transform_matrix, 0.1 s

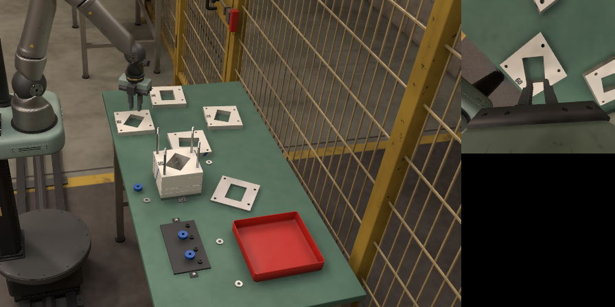R 402 -61 91, 0 0 -100, 85 -52 0, 21. Base. Camera 105 -1836 1281, 29 74 -61, 95 -29 10
matrix: 0.522 0.853 0.002 0.402 0.853 -0.522 0.003 -0.061 0.004 0.000 -1.000 0.091; gripper: 0.021
base: 0.000 0.000 0.000

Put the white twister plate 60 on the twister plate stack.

matrix: 0.520 0.854 0.000 0.400 0.854 -0.520 0.005 -0.049 0.005 -0.003 -1.000 0.061
